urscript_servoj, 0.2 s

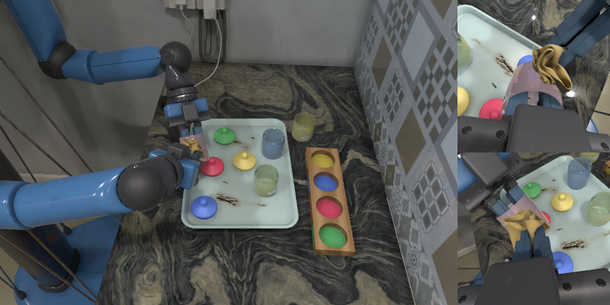R joints -3 -2 108 51 -86 -63, 466 -21 162, 20 79 -58, 96 -28 -5, 7. L joints -9 -3 109 38 -82 -52, 466 15 131, 24 -66 -71, -91 -41 7, 18. Torso joints 799. Base. Camera 588 -517 752, -6 66 -75, 100 8 -1
servoj([-0.0559, -0.0295, 1.8833, 0.8919, -1.4994, -1.0982]) # right
rq_move(236) # right
servoj([-0.1601, -0.0467, 1.8942, 0.6683, -1.4319, -0.9109]) # left
rq_move(206) # left
set_torso([0.799])
set_base([0.000, 0.000, 0.0000])

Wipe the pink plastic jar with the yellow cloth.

servoj([-0.0694, -0.0330, 1.8978, 0.8886, -1.4959, -1.0811]) # right
rq_move(234) # right
servoj([-0.1621, -0.0461, 1.8934, 0.6727, -1.4311, -0.9111]) # left
rq_move(174) # left
set_base([0.000, 0.000, -0.0001])
